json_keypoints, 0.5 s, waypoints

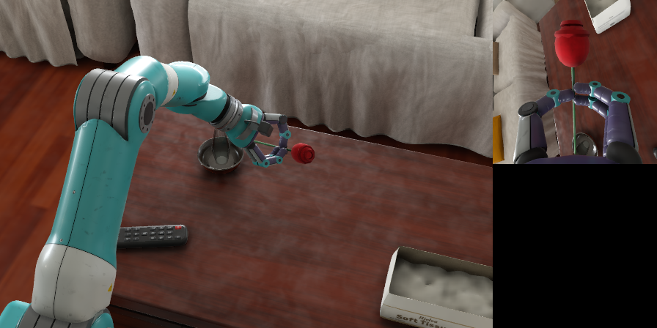R 564 -144 217, 24 -68 -69, -85 19 -49, 0, tips 0 -8 108, 10 5 109, -10 5 109. Camera -274 -364 1124, 64 22 -74, 30 -95 -2
{"arm": {"points": [534.7, -62.2, 300.2, 572.2, -146.1, 222.4, 555.2, -142.3, 212.6], "thumb": [0.0, -8.1, 107.8], "index": [9.7, 5.2, 108.8], "middle": [-9.7, 4.5, 108.5]}}

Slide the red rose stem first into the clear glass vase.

{"arm": {"points": [555.3, 16.5, 320.0, 624.0, -73.4, 278.7, 606.9, -81.0, 271.7], "thumb": [0.0, -5.9, 106.2], "index": [9.7, 2.9, 107.6], "middle": [-9.7, 1.6, 106.7]}}
